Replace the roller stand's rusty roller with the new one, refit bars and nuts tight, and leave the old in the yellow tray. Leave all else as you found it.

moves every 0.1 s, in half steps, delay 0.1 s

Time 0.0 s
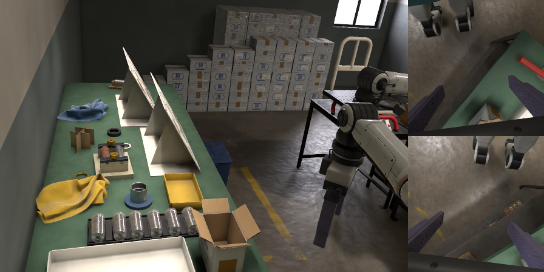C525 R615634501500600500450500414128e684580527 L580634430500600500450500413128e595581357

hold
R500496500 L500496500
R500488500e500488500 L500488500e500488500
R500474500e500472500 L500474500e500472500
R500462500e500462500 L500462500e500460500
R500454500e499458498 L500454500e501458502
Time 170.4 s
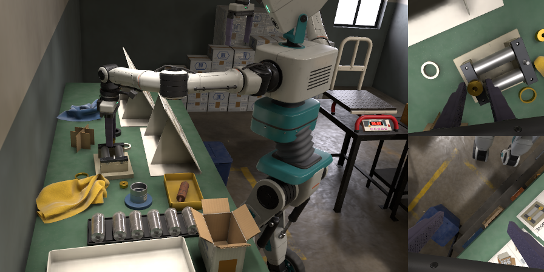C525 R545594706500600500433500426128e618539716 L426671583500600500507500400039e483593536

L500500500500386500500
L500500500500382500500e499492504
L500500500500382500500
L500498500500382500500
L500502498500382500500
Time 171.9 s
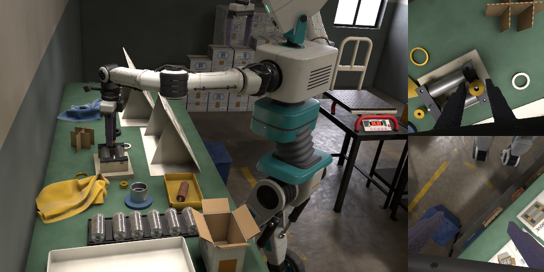C525 R545594706500600500433500426128e618539716 L426671583500600500480500598039e483592536

L500498500500382500500
L500500500500384500500
L500500500500392500461
L500502500500430500500
hold
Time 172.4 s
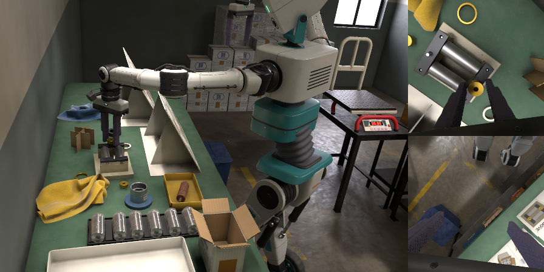C525 R545594706500600500433500426128e618539716 L426671583500600500405500533039e483592536

L500500500
hold
hold
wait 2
L500500500500548500500
L500500500500598500500
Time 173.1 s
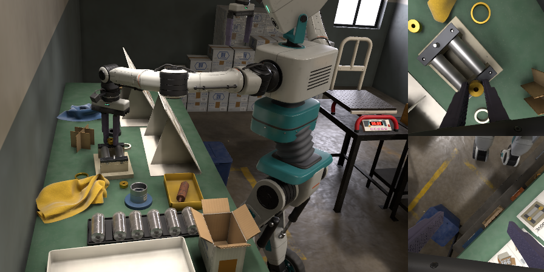C525 R545594706500600500433500426128e618539716 L426671583500600500405500532028e483592536

L500500500500616500500e500496502
L500500498500618500500
L500500498500618500500
L500500498500618500500
L502500498500618500500
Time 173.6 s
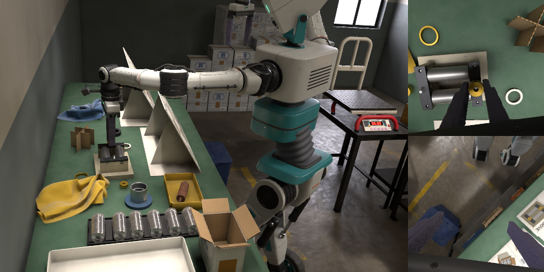C525 R545594706500600500433500426128e618539716 L425671583500600500474500597028e483592536

L502500498500618500500
L500500498500618500500e500496502
L500500498500616500500
L500500498500616500500
L501500496500618500500
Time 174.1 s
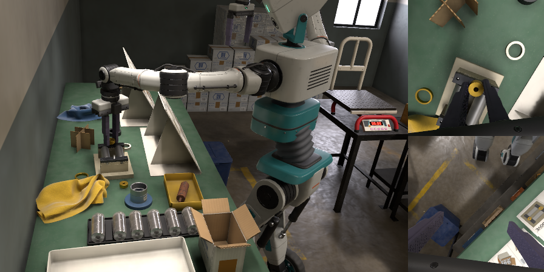C525 R545594706500600500433500426128e618539716 L426671583500600500575500567028e483592536

L501500496500618500500
L501500496498618500500
L501500496498618500500e502492502
L499500496500618500500
L499500496500618500500
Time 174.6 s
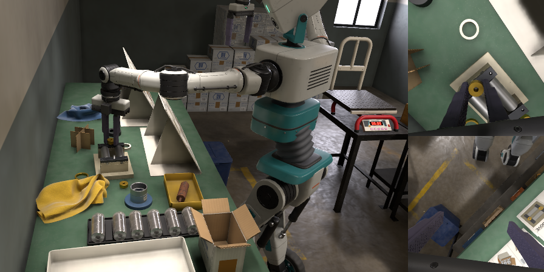C525 R545594706500600500433500426128e618539716 L426671583500600501588500453028e483592536

L499500496500618500500
L498500498500616500500
L498500498500608502511
L498500498500570502500
hold
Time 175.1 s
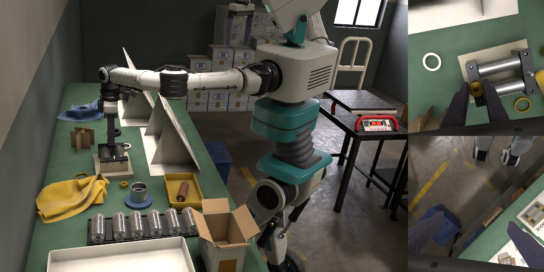C525 R545594706500600500433500426128e618539716 L426671583500600500511500401028e483593536

hold
L500498500500492500500
L500498500500450500500
L500500502500406500500
L500502500500386500500e499494504
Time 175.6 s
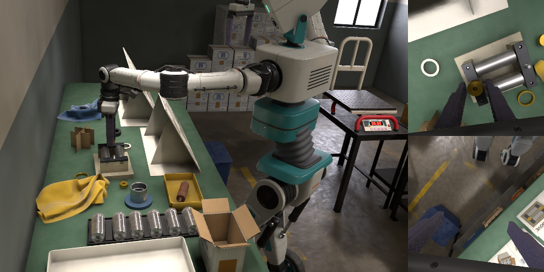C525 R545594706500600500433500426128e618539716 L426671583500600500525500403039e483593536

L500500500500384500500
L500498500500382500500
L500500500500382500500
L500500500500382500500
L500500500500382500500
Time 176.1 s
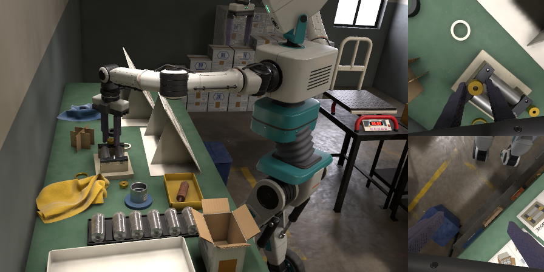C525 R545594706500600500433500426128e618539716 L426671583500600500595500468039e483592536

L500500500500382500500e502494500
L500500500500382500500
L500500502500384502500
L500502500500384502500
L500500500500382500500
